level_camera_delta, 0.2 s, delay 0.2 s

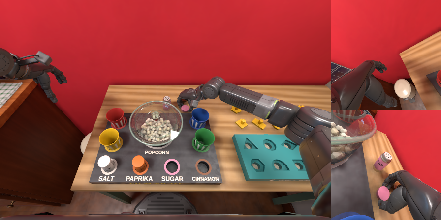R 105 573 470, 0 100 0, -74 0 67, 38, tips 15 18 124, 24 70 125, 6 70 125, -10 40 66, -21 39 59. L -399 363 384, 0 100 0, 17 0 -99, 86, tips 15 3 125, 24 -98 125, 6 -97 125, -10 -40 66, -21 -39 59. Base. Head 0 52. Camera 1471, 0 79 62, 100 0 0

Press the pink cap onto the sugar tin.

R498425501500501500484t501515498i499494498m500495498r500500495l501501496 L500500500500500500499t500500500i500500500m500500500r500500500l500500500 E500500
